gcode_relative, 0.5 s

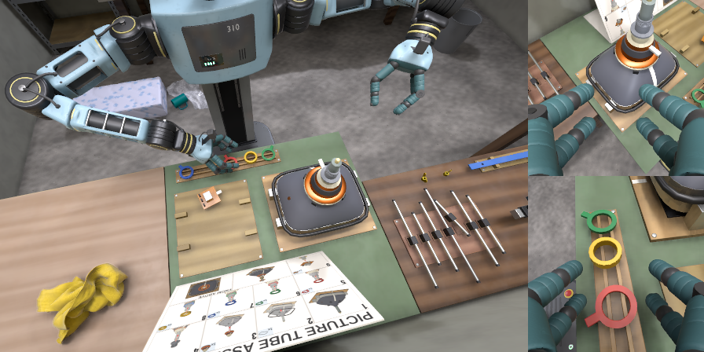R 359 -58 55, 15 75 -64, 98 -19 0, 59, tips 19 -38 131, 19 38 131, -19 38 131, -19 -38 131. L 462 331 284, 52 -48 -70, -69 -73 -1, 40, tips 19 28 131, 19 -28 131, -19 -28 131, -19 29 131. Base. Camera 769 -53 723, -42 11 -90, 27 96 -2

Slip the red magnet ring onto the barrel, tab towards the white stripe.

T1 G91 G1 X0.4 Y-0.2 Z-13.8 A0.0 B0.0 C0.0 S42.6
T1 M100 (thumb) 0.0 10.3 0.1
T1 M100 (index) 0.0 -10.2 0.1
T1 M100 (middle) 0.0 -10.2 0.1
T1 M100 (ring) 0.0 9.8 0.1
T2 G91 G1 X-0.3 Y0.4 Z0.6 A0.0 B0.0 C0.0 S40.3
